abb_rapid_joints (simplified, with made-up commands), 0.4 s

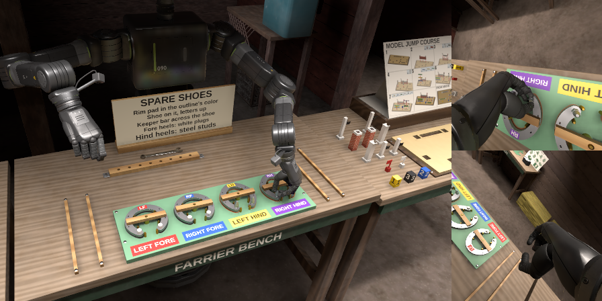R joints 90 66 -72 92 87 -71 6, 524 -357 301, 0 1 -100, 94 35 0, 10, tips 17 29 106, 17 65 108, 7 43 74, -10 40 66, -22 39 59. L joints 65 27 -65 63 50 -88 76, 583 218 57, -27 -26 -93, -66 -65 38, 7, tips 15 -34 124, 24 -56 126, 6 -56 125, -10 -40 60, -21 -40 54. Torso joints 379. Base. Camera 1368 -402 920, -72 37 -59, 40 91 7
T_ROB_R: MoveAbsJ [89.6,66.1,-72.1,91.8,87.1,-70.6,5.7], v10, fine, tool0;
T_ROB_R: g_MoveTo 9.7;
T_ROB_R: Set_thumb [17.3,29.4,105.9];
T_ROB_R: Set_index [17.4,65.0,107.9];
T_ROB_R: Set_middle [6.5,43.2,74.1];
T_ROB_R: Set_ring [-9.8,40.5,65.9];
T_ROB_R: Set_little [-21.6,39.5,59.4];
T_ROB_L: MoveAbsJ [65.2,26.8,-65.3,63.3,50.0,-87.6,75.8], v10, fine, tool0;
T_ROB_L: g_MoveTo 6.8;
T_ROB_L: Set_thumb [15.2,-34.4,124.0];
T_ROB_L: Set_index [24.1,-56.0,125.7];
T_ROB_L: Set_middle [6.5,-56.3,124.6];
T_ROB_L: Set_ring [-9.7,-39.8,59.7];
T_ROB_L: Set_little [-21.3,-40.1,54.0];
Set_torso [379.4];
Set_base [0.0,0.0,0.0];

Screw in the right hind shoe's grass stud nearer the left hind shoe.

T_ROB_R: Set_thumb [17.3,29.5,106.1];
T_ROB_R: Set_index [17.3,64.8,108.0];
T_ROB_R: Set_middle [6.5,43.3,74.3];
T_ROB_R: Set_ring [-9.8,40.5,65.7];
T_ROB_R: Set_little [-21.5,39.5,59.5];
T_ROB_L: MoveAbsJ [66.8,28.5,-67.5,60.6,62.5,-75.0,18.3], v30, fine, tool0;
T_ROB_L: g_MoveTo 0.0;
T_ROB_L: Set_thumb [16.2,-46.8,120.0];
T_ROB_L: Set_index [22.1,-48.0,122.7];
T_ROB_L: Set_middle [5.4,-51.2,122.5];
T_ROB_L: Set_ring [-9.7,-41.2,56.9];
T_ROB_L: Set_little [-21.3,-41.1,52.0];
Set_base [-0.1,0.0,0.0];
